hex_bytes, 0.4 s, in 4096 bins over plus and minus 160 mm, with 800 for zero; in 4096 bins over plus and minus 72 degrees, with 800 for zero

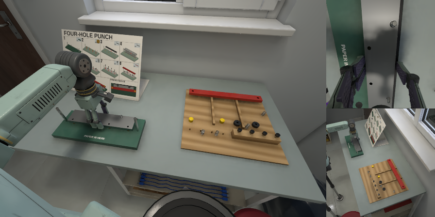R -256 457 376, 0 100 0, 16 0 99, 65. Base. Camera 505, 0 73 69, 100 0 0

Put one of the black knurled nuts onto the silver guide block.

7F480577A80080080071D800800800
